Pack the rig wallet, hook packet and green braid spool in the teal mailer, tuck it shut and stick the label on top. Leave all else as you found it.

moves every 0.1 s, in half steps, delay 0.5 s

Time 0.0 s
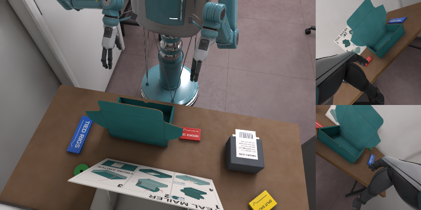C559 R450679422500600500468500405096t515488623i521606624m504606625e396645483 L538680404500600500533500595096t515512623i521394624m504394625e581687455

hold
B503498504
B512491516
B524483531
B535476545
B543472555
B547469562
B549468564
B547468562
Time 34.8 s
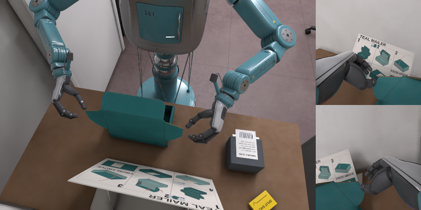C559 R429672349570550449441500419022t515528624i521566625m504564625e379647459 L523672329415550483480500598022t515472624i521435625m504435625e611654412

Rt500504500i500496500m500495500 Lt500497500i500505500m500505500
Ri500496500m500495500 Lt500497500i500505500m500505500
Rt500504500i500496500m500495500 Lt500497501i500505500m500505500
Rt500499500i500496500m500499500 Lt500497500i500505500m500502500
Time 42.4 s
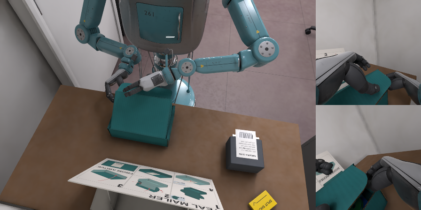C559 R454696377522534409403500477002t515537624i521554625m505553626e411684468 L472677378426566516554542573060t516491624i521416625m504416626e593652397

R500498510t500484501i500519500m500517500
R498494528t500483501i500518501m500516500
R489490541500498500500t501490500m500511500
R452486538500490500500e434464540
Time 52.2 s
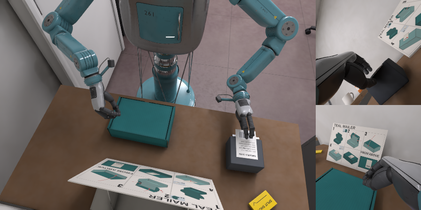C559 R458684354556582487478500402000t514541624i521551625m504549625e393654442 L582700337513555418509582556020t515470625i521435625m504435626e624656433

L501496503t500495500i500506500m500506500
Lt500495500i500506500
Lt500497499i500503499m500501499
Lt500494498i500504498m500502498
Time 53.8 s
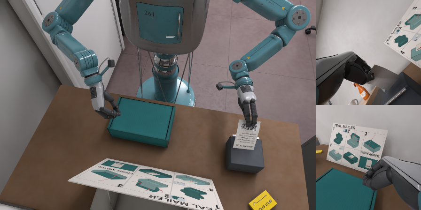C559 R459684354556582487478500402000t514541624i521551625m504549625e393654442 L574678340513555418509582557000t516459624i521448625m505448626e627649431

L391486525e408562471
L391488525500502500500
L391494525
L392500528502504501500e399540485
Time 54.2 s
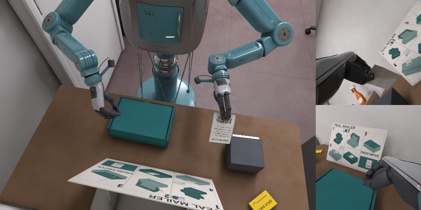C559 R459684354556582487478500402000t514541624i521551625m504549625e393654442 L551674345514555418509582557000t516459624i521448625m505449626e613665425

L392506531503506499500e401530489
L393508529503506499500e402524494
L395508530e402518501
L394508532502506501500e403512504
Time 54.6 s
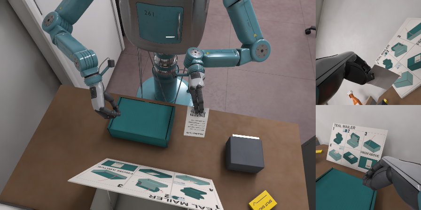C559 R458684354556582487478500402000t514541624i521551625m504549625e393654442 L527672351513556418509582557000t516459624i521448625m505449626e592677420

L397510531503506499500e406506506
L410510526503504499500e421502506
L430506520502504501500
L463502511
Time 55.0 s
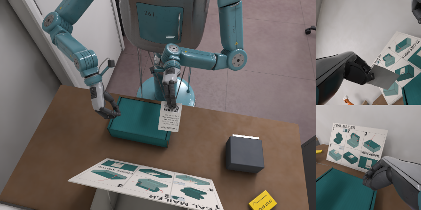C559 R459684354556582487478500402000t514541624i521551625m504549625e393654442 L504673357511557418511581558000t516459624i521448625m505449626e570683419

L488502504
hold
hold
L502520497495506497500
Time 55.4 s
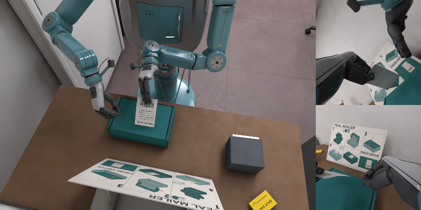C559 R458684354556582487478500402000t514541624i521551625m504549625e393654442 L486675362509558419513580559000t516459624i521448625m505449626e556684420

L503540492490510493500
L503546495489508495500
R504500501 L504542501491506496500
R528504497t501503500 L504536508
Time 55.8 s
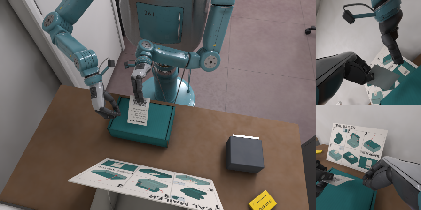C559 R459684354556582487478500402000t514541624i521551625m504549625e393654442 L481675363508558419513580559000t516459624i521448625m505449626e552684420

R557508495 L504532515498502499500
R579514494t501503499 L503530517
R584520494 L504530515e504504508
R568530503 L503532514e503502507
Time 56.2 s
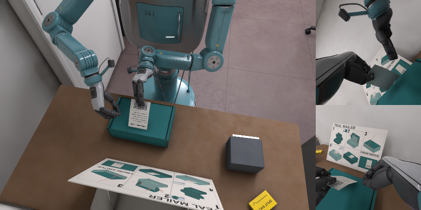C559 R459684354556582487478500402000t514541624i521551625m504549625e393654442 L481682362506552415518583553000t516459624i521448625m505449626e557685421

R545538512 L504532512
R528542516 L502532511
R518540517 L502530508
R508532513 L501518503
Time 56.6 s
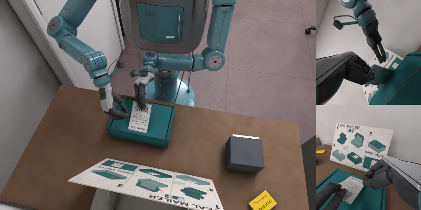C559 R471686353556582488478500402000t514541624i521551625m504549625e402658436 L482689365505551414520584551000t516459624i521448625m505449626e558686424

R503526507
R498520492 L499500502
R495522479
R492522473m500503502e506494487
